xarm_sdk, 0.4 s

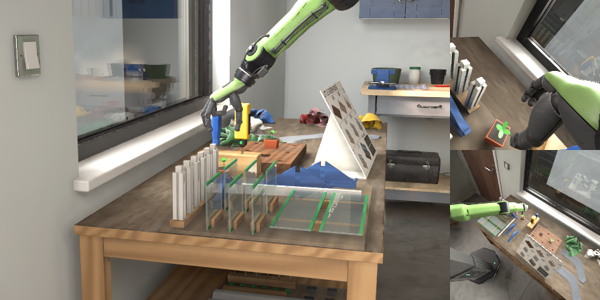R 189 -776 178, 0 0 -100, 70 -72 0, 61, tips 15 9 124, 24 84 125, 7 84 125, -10 40 66. Base. Camera 1503 351 451, -75 -64 -19, -65 76 0
arm.set_servo_cartesian([188.6, -775.7, 177.6, 179.9, -0.1, 44.1])
arm.set_gripper_position(538)
arm.move_thumb(14.7, 8.6, 124.5)
arm.move_index(23.9, 84.3, 125.2)
arm.move_middle(6.7, 84.3, 125.3)
arm.move_ring(-10.0, 40.3, 66.2)
base.move(0.0, 0.0, 0.0)

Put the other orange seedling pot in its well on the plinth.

arm.set_servo_cartesian([189.2, -775.6, 170.6, 180.0, 0.0, 44.0])
arm.set_gripper_position(536)
arm.move_thumb(14.8, 8.4, 124.5)
arm.move_index(23.9, 84.4, 125.2)
arm.move_middle(6.6, 84.5, 125.4)
arm.move_ring(-10.0, 40.3, 66.3)
